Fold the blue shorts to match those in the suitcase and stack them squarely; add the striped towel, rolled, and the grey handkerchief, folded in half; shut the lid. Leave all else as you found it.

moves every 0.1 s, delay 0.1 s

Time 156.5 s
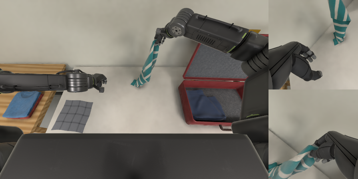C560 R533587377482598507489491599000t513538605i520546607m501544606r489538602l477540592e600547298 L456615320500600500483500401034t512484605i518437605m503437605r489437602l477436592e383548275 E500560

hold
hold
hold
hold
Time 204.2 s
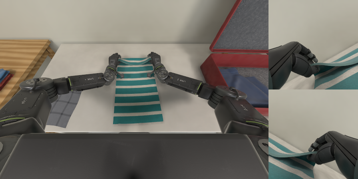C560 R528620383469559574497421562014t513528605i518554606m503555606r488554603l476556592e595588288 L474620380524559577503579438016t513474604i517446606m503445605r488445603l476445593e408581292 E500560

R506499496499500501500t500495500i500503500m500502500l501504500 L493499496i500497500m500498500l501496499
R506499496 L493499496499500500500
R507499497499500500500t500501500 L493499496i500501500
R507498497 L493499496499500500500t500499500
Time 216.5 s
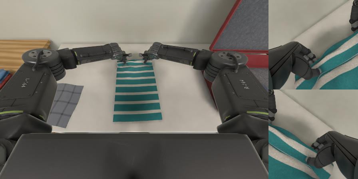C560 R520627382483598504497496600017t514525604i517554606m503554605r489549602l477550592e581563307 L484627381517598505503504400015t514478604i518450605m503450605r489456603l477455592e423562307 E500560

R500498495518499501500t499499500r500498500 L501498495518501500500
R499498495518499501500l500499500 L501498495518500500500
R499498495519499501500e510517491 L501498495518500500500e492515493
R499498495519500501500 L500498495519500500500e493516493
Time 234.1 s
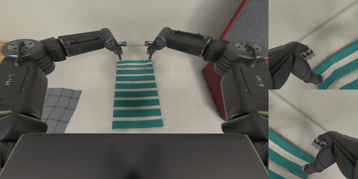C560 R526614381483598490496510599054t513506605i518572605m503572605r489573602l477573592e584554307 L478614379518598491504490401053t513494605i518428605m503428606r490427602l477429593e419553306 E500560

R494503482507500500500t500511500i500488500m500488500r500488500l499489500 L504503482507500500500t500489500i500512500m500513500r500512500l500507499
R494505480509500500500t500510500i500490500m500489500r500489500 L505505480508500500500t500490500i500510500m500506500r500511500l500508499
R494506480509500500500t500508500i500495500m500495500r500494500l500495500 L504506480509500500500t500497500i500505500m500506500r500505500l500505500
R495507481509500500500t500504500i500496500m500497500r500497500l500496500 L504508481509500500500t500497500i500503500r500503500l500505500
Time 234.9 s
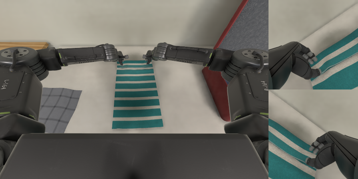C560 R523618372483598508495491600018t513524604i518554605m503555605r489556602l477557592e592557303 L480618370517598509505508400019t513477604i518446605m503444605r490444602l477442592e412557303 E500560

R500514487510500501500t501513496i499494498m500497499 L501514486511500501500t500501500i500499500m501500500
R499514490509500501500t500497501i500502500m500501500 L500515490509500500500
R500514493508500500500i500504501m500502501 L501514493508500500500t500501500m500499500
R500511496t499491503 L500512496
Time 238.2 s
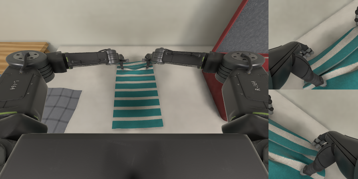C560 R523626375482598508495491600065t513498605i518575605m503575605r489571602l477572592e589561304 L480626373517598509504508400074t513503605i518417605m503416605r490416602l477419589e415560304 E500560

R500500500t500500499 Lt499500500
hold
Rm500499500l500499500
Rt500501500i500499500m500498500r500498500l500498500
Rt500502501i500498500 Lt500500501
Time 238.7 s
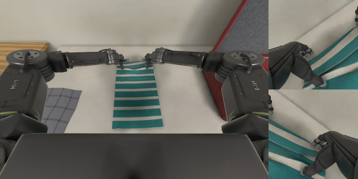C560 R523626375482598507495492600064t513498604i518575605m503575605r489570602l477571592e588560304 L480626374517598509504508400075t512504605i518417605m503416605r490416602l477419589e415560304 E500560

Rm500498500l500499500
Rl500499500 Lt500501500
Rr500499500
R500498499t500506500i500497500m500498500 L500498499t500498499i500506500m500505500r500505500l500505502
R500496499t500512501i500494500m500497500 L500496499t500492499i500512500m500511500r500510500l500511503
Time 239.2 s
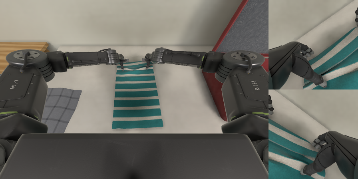C560 R523626375482598507495492600061t513499605i518573605m503573605r489568602l477569592e588560304 L480626374517598509504508400075t512504605i518417605m503417605r490416602l477419589e415560304 E500560

R500492499t500518500i500491500m500495500 L500492499t500490499i500513500m500512500r500512500l500512502
R500489499t501518498i500491499m500494499r500497500l500498500 L500488499t500490500i500512500m500512500r500512500l499509500
R500486500499500500500t501515498i500491499m500493499r500495500l500495500 L499486500499500500500t500488500i500505500m500511500r500511500
R500486503497500500500t501514496i500488498m500489499r500490500l500490500 L498486502497499500500t500494500i500505500m500505500r500505500
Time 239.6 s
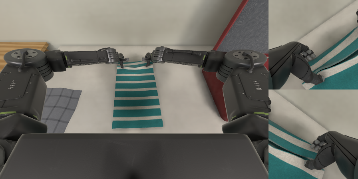C560 R523624375482598507495492600033t514519604i518562605m503566605r489566602l477568592e589559304 L480624373517598509504508400048t513493605i518433605m503431605r490431602l477434592e415559304 E500560

R501487506495500500500t499495501i500502501m500498501r500498500l500499500 L498487504496499500500t500496500m500503500r500504500
R502488510494499500500r500502500 L497489506495499500500t500496500
R502491509 L498491505t500497500m500502500r500506500l500505500
R502494505 Lt501491499i500505500m500504500r500506500l500506500
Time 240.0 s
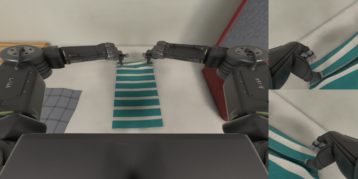C560 R523620377482598502495497600032t513518605i518562605m503563605r489563602l477565592e588556305 L479620375517598505505504400038t513486605i518436605m503436605r490437602l476434592e415556304 E500560

L499497501499500500500t500498500i500501500m500501500r500501500l500501500
Lt500501500m500499500r500496500l500496500
L500499499
hold
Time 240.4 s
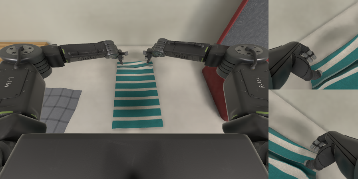C560 R523619378482598501494498600035t513516605i518563606m503563605r489564602l477565592e587555305 L479619376517599503505502400033t513484604i518438605m503437605r490438602l476436592e415555305 E500560

R500499500 L500499499
R501499503499500500500 L498499501499500500500
R503500506 L497500503
R504500511498499500500 L496500506498499500500
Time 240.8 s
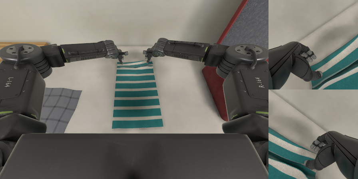C560 R524619379482598500494498600035t513516605i518563606m503563605r489564602l477565592e587555306 L479619376517599503505502400035t513485604i518437605m503437605r490436602l476435592e415555305 E500560

R505501513497499500500 L495501507497499499500
R505502514497499500500 L495502508496499499500
R505503513497499500500 L496503508496499499500
R503504511497499499500 L497504507496499500500
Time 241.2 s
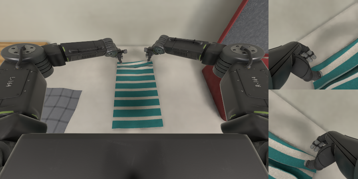C560 R525620383482598497493502600035t513516605i518563606m503563605r489564602l477565592e584556307 L477620378518598499506498400035t513485604i518437605m503437605r490436602l476435592e416555305 E500560

R502505509497499499500 L498506506497499500500
R501508506497500499500 L499509505497499500500
R501511505497500500500 L499511504
R501512503 L500512502
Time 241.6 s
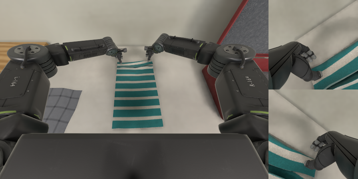C560 R526622386483598493493506600035t513516605i518563606m503563605r489564602l477565592e581557308 L477622380518598495507494400035t513485604i518437605m503437605r490436602l476435592e419556306 E500560

R500511501 L500511501499500500500
R500509499 L500509500
R500507499 L500507499
hold
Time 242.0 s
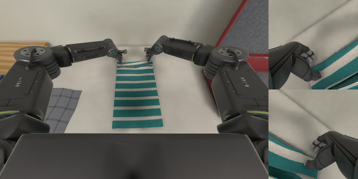C560 R526626387483598492493507599035t513516605i518563606m503563605r489564602l477565592e578560308 L477626381518598494507493401035t513485604i518437605m503437605r490436602l476435592e421559306 E500560

hold
hold
Rt500502500i500499500m500499500l500499500 Lt500499500m500501500r500501500l500501500
R500500498t500507500i500494500m500495500r500495500l500494500 L500500498t500495500i500505500m500505500r500505500l500505500
R500500496500500499500 L500500497
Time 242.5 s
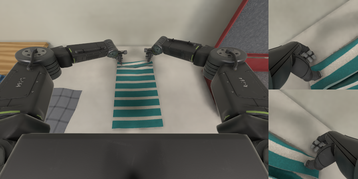C560 R526627387483598492493507599034t513516605i518562606m503563605r489564602l477565592e578560308 L477627381518598494507493401034t513484604i518437605m503437605r490437602l476435592e421559307 E500560

Rt500506500i500494500m500495500r500495500l500495500 L500500497t500495500i500505500m500505500r500506500l501505500
R501500496t500506500i500494500m500495500r500495500l500495500 L500500496t500496500i500505500m500505500r500506500l501505500
R501500496499500500500t500506500i500494500m500495500r500495500l500495500 Lt500496500i500505500m500505500r500506500l500505500
R501500496t500507500i500494500m500495500r500495500l500495500 L500500496499500500500t500496500i500505500m500505500r500506500l500505500
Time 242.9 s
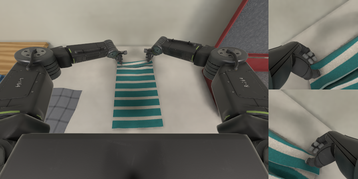C560 R526627386484598492493507599019t513523605i518554606m503556605r489557602l477557592e578560308 L477627380518598494507493401022t513480605i518445605m503444605r490445602l477442592e421559307 E500560

R501500496501500500500t499507499i500494500m500495500r500495500l500495500 L501499496501500500500t499495500i500505500m500505500r500506500l500505500
R500499496503500500500t499508499i500494500m500495500r500495500l500495500 L501499496503500500500t499495500i500505500m500505500r500506500l500505500
R500499496508500500500t499507499i500493499m500494499r500495500l500495500e508497497 L500499496508500501500t499495500i500505500m500506500r500506500l500505500
R500499495511500501500t500506499i500493499m500494499r500495500l501495500e512498495 L500499495511500501500t500494500i500506500m500506500r500506500l500505500
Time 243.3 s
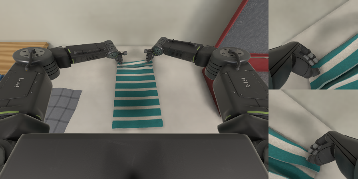C560 R526626385484598493493506600007t513529605i518547606m503550606r489550602l476551592e580560308 L477626379518598496507494400013t513476605i518451606m503449606r490452603l477449592e420559306 E500560

R500499494514500501500t500506500i500494499m500494500r500495500l501495500e515501493 L500499494514500501500t500493499i500506500m500507499r500506500l500505500
R500499494515500501500t500507500i500495499m500494500r500495500l500495500e516505492 L500499494515500501500t500492499i500506499m500507499r500506499l500505500
R500499494515500501500t500507499i500496499m501493499r500495500l500495500 L501499495515500501500t500493499i500506498m500507499r500505499l500505500e492508495
R500499495514500501500t500509499m501492499r500494500l500495500 L500499496514500500500t500493499i500505498m500507499l500506500e492507495
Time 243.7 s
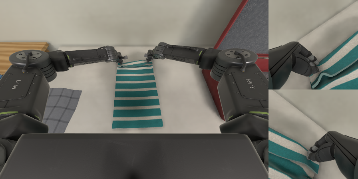C560 R526626385483598507493491599000t513533606i518541605m503546607r489544602l477544592e584560306 L477626379516598510507509401003t513471605i518457606m503455606r489459602l477455592e416560305 E500560

R500499496511499502500t500509497i499496499m501496498r500494500 L501499496512500500500t500494498i499502499m500503498
R500499497509499501500t501516495i499492497m500495497 L500499497509500500500t501487496i499505499m501504497
R500498498507500501500t502522491i498488495m500494496 L500499498507500500500t501481493i499508497m501506496
R500499498505500501500t502522491 Lt501481492i499509496
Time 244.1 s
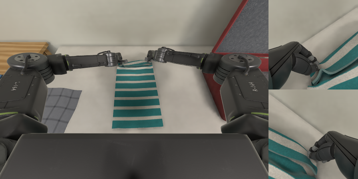C560 R526625384482596519492479598000t512536605i519541605m503541605r489538603l477540592e588562304 L477625378516596522507521403000t514467604i518460605m503456606r489461602l476460592e414562303 E500560

L500499498503500500500t501483493
hold
hold
hold
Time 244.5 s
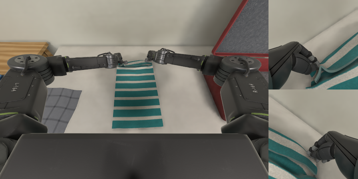C560 R526625384481596522493476597000t512540604i520540605m503540605r489538603l477540592e589564303 L477625378516595525507524403000t513466604i519460605m503456606r489461602l477460592e413563302 E500560

hold
R500498500499500500500 L500498500499500500500
R500496500498500500500 L500497501497500500500
R500495501496500499500 L500495501496500500500
R500493502495500499500 L500494502495500500500
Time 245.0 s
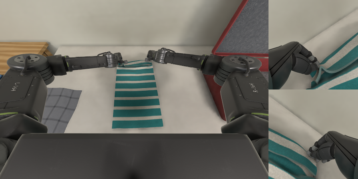C560 R526625384481596521493477597000t512540604i520540605m503540605r489538603l477540592e589563303 L477625378516596524507523403000t513466604i519460605m503456606r489462602l477460592e413563303 E500560

R500492502494500499500 L500493502494500500500
R499492502493500499500 L500492502493500500500
R500492502494500500500 L500492502493500500500
R500493502494500500500 L500493502494500500500
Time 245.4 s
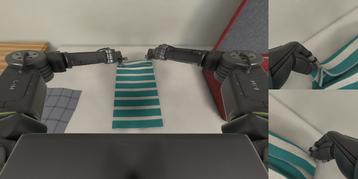C560 R526623385482597514492484598000t512540604i520540605m503540605r489538602l477540592e588560305 L477623379516597517507516402000t513466604i519460605m503456606r490462602l477460592e414560304 E500560

R499494501 L500494501495500499500
R500496500497500500500 L500495501
hold
R500498499t501497500i498501500m500501500r500504500l500504500
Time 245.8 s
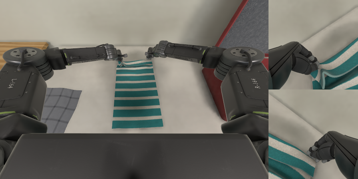C560 R526621385482598510492489599000t512540604i520540605m503540605r489538602l477540592e586558306 L477621379517598512508511401000t513466604i519460604m503456606r490462602l477460592e415558304 E500560

hold
Rt501498500l500503500
Rt502502499i499499500
Rt502509497i499496498m501499499
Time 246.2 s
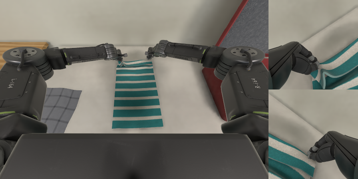C560 R526621385482598509492489599000t511536605i518541605m503541605r489541602l477544592e586557306 L477621380517598512508511401000t513466604i519460604m503456606r490462602l477460592e415558304 E500560

Rt502510497
Rt503515494i499492496m501497498
Rt503516493i499490496m500496498
hold
hold
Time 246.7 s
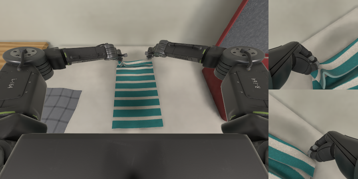C560 R526621385482598509492489599000t511539604i517543605m504542605r489542602l477544592e586557306 L477621380517598512508511401000t513466604i519460604m503456606r490462602l477460592e415558304 E500560

Rt503512495i499491496
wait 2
Rt504513495
hold
Rt503512495i500491497
Rt503510496i500492497m501497499
Rt503509496
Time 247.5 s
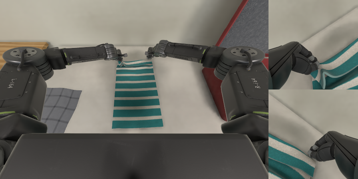C560 R526621385482598509492489599000t511540603i518543606m503542605r489542602l477544592e586557306 L477621380517598512508511401000t513466604i519460604m503456606r490462602l477460592e415558304 E500560

R500500499498500499500t502503498i499498499m500501500r500504500l499504501
R500501498496500499500t502490501i501511502m500511501r500513501l499511501
R500502498494501499500t502479501i500522501m500522502r499522501l500518500
R500503497492501499500t502478501i501521500m500517500r500516500l500514500e490495505
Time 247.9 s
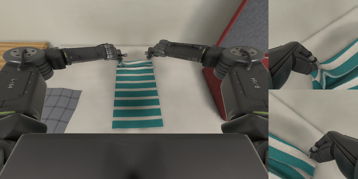C560 R526621385482598508492491599000t510537604i518542605m503545606r489547603l476549593e586557306 L477621380517598512508511401000t513466604i519460604m503456606r490462602l477460592e415558304 E500560

R500503497491501500500i499515499m500511499r501510499l500511499
R500504497492500500500i499507499r501504499l501506499
R500504498494500500500
R500505499496500500500
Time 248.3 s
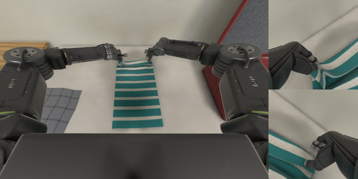C560 R526623384483599499493500600036t512516605i518564606m503563606r490564603l476565592e583556307 L477621380517598512508511401000t513466604i519460604m503456606r490462602l477460592e415558304 E500560

R499505499497500500500
R500505499497500499500
R500504498
R500503498
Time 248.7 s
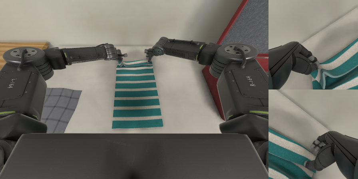C560 R526625384483598495493504600037t512515605i517564606m503564606r490565602l477566592e581557308 L477621380517598512508511401000t513466604i519460604m503456606r490462602l477460592e415558304 E500560

R500502499499500500500
hold
hold
hold
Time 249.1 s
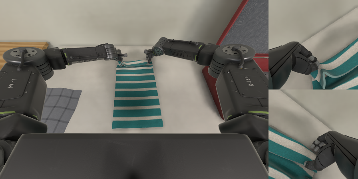C560 R526626384483598493493506600037t512515605i517564606m503564606r490565602l477566592e581557308 L477621380517598512508511401000t513466604i519460604m503456606r490462602l477460592e415558304 E500560

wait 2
R500500498
R500502498
R500503498
hold
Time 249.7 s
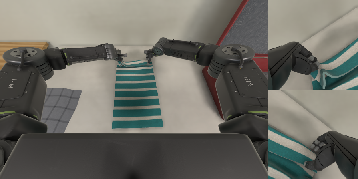C560 R526626384483598493493506600037t512515605i517564606m503564606r490565602l477566592e581557308 L477621380517598512508511401000t513466604i519460604m503456606r490462602l477460592e415558304 E500560

R499502499
R499502499
hold
hold
hold
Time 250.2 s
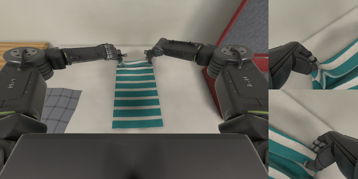C560 R526627384483598493493506600037t512515605i517564606m503564605r490565602l477566592e580558308 L477621380517598512508511401000t513466604i519460604m503456606r490462602l477460592e415558305 E500560

hold
R500502498
hold
Rt501499500m501501500
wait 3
Rt500504500i500495500m500496500r500495500l500495500
Rm499495500
Rt500505500i500494500r500495500l500495500
Ri500494500m500495500r500495500l500495500
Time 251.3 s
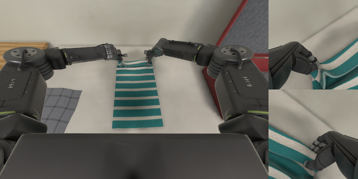C560 R526627384483598493493506600033t512516604i517561606m504561605r490561602l477562592e580558308 L477621380517598512508511401000t513466604i519460604m503456606r490462602l477460592e415558305 E500560

Rt500505500i500494500m500495500r500495500l500495500
Rt500505500i500494500m500495500r500494500l500495500
Rt500506500i500493500m500495500r500494500l500495500
R499502499t500506500i500494500m500495500r500494500l500495500
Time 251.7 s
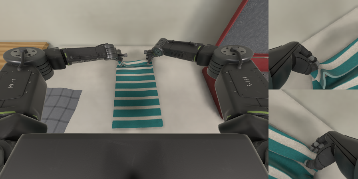C560 R526627384483598493493506600025t512517605i517554606m503555605r490555602l477556592e580558308 L477621380517598512508511401000t513466604i519460604m503456606r490462602l477460592e415558305 E500560

Rt500507500i500493500m500495500r500494500l500495500
Rt500508499i500493499m500495500r500494500l500495500
Rt500503499i500493499m500495500r500494500l500495500
R500502500i500493498m500495500r500494500l500495500
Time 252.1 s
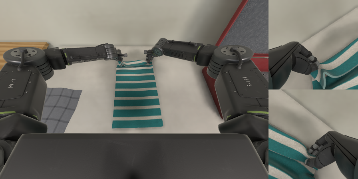C560 R526627384483598493493506600015t512520605i517546606m503549605r490547603l477550592e580558308 L477621380517598512508511401000t513466604i519460604m503456606r490462602l477460592e415558305 E500560

Rm500495500r500494499l500495500
Ri500495499m500494500r500494499l500495500
Rm500494500l501495500
Rt500506500i500499500m500497499r500498500
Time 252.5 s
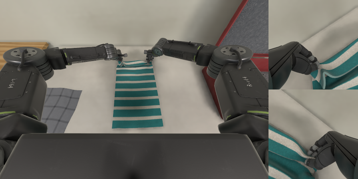C560 R526627384483598493493506600011t512519605i518541605m503544606r489540602l476544592e580558308 L477621380517598512508511401000t513466604i519460604m503456606r490462602l477460592e415558305 E500560

Rt501515497i499497498m501497497
R500503498t502523494i499492496m501494496l500499500
Rt502527491i499489495m501492496
R500502499t502523492m500493497
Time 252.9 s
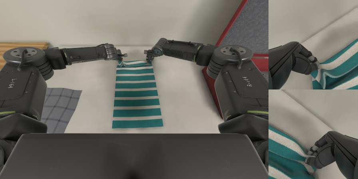C560 R526627384483598493493506600006t513523604i517540604m504542605r489538602l477540592e580558308 L477621380517598512508511401000t513466604i519460604m503456606r490462602l477460592e415558305 E500560

hold
Rt502523492m500493496
R501502499m501492497
Ri501489495
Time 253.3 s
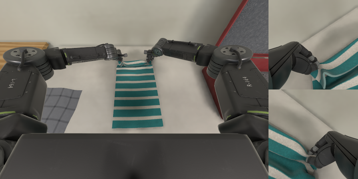C560 R526627384483598493493506600004t512524604i516540605m502541605r489539602l477540592e580558308 L477621380517598512508511401000t513466604i519460604m503456606r490462602l477460592e416558305 E500560

Rt503524492i501488495
hold
Rm502492496
Rt503525491i501488494
R501502499501500500500
R501500499502500500500
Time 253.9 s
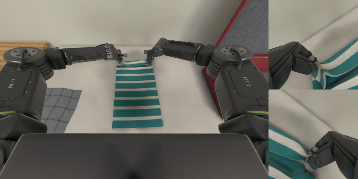C560 R526627384483598493493506600003t513525605i516540605m502540606r489538602l477540592e580558308 L477621380517598512508511401000t513465604i519460604m503456606r490462602l477460592e416558305 E500560

R501498499504500500500
R501495500506500500500
R501493500508500500500
R501491500508500501500
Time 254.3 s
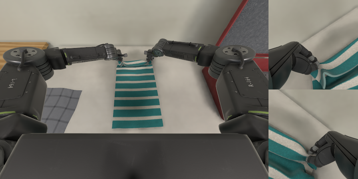C560 R526626384483599497493502600002t513526605i517541605m502540606r489538602l477540592e581558308 L477621380517598512508511401000t513465604i519460604m503456606r490462602l477460592e415558304 E500560

R501491500508500501500
R501491500507499501500
R501492499506499501500
R500493499505500500500
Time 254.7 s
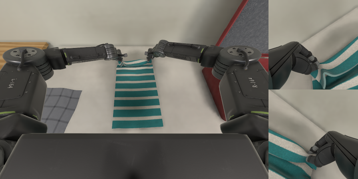C560 R526623385482598505493493600002t513526605i517541605m502540606r489538602l477540592e584557306 L477621380517598512508511401000t513465604i519460604m503456606r490462602l477460592e415558304 E500560

R500495499504500500500
R500497499502500500500
hold
hold
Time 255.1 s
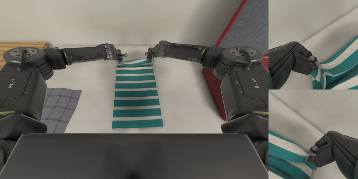C560 R526622385482598509492490599002t513526605i517541605m502540606r489538602l477540592e586558306 L477621380517598512508511401000t513465604i519460604m503456606r490462602l477460592e415558304 E500560

R501497500501500500500 L500498500501501501500
R501495500503501500500 L499496501503501501500
R502493500505501501500 L498493502505501501500
R502491500506501501500 L498491503507501500500
R502490499506501501500 L498491503509501500500
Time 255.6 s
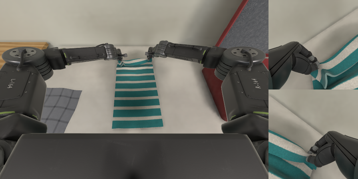C560 R527621386482598512493486599002t513527605i517541605m502540606r489538602l477540592e587558305 L477620380516598515507514401000t513465604i519460604m503456606r490462602l477460592e415558304 E500560

R501490499507501500500 L498491502509501500500
R501491498508501500500 L498491500511501501500
R500491498510501500500e506504496 L499491499512501501500
R500492496512501501500e507508495 L500491498514501501500
